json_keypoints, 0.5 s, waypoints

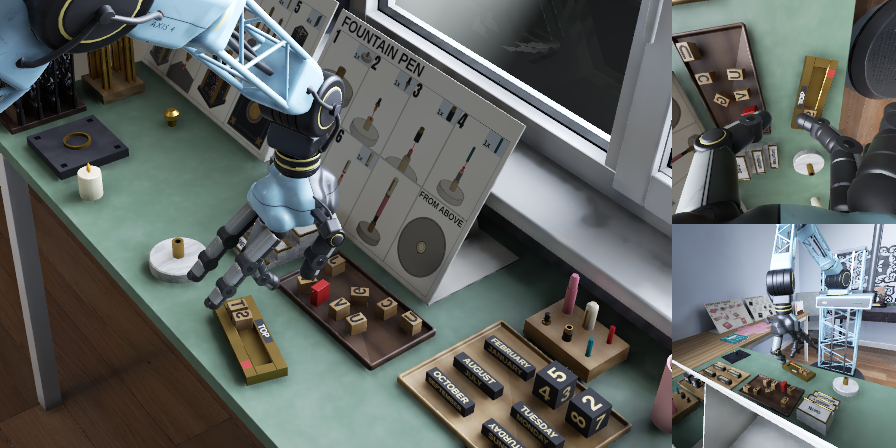R 762 -10 112, -4 1 -100, -98 17 4, 31, tips 0 -29 176, 30 125 156, 0 26 177, -30 125 156. Camera 65 -954 1113, 50 61 -62, 79 -61 4
{"arm": {"points": [766.2, -10.6, 231.7, 786.8, -14.3, 110.7, 736.2, -5.5, 112.8], "thumb": [0.0, -29.0, 175.8], "index": [30.3, 125.2, 156.4], "middle": [0.0, 25.7, 177.5], "ring": [-30.3, 125.1, 156.4]}}

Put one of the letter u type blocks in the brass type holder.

{"arm": {"points": [836.0, -67.4, 204.0, 856.9, -70.9, 83.1, 805.8, -62.6, 85.1], "thumb": [0.0, -28.7, 175.9], "index": [30.3, 125.5, 156.9], "middle": [0.0, 26.1, 177.0], "ring": [-30.3, 125.5, 156.9]}}
